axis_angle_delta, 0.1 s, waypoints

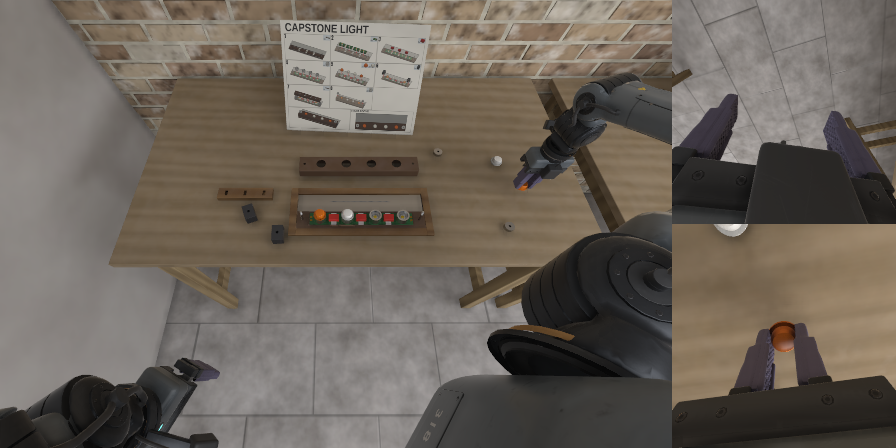R 74 -749 895, 0 -1 -100, -79 -61 1, 24. L 340 120 1077, 0 0 -100, 20 -98 0, 94. Base. Head -52 63. Camera 199 -50 1567, 28 -36 -89, -79 -62 0

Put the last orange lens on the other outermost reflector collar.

right position: 1.9 2.4 3.2; rotation: -0.29 -0.75 0.60 0.5; gripper: 0.0
left position: 0.0 0.0 0.0
base: 0.0 0.0 0.0
head: 1.0 -0.1
